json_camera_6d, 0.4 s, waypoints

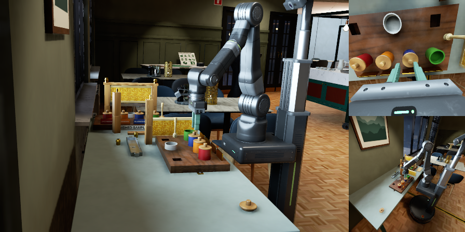R 96 46 1566, -4 98 22, -19 -22 96, 36. Base. Camera 503, 4 -98 -22
{"arm": {"position": [0.096, 0.046, 1.566], "rotation": [-0.981, 0.003, -0.194, -0.190, -0.220, 0.957], "gripper": 0.036}, "base": [0.000, 0.000, 0.000]}

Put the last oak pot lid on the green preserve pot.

{"arm": {"position": [0.121, 0.048, 1.468], "rotation": [-0.981, 0.007, -0.193, -0.190, -0.218, 0.957], "gripper": 0.036}, "base": [0.000, 0.000, 0.000]}
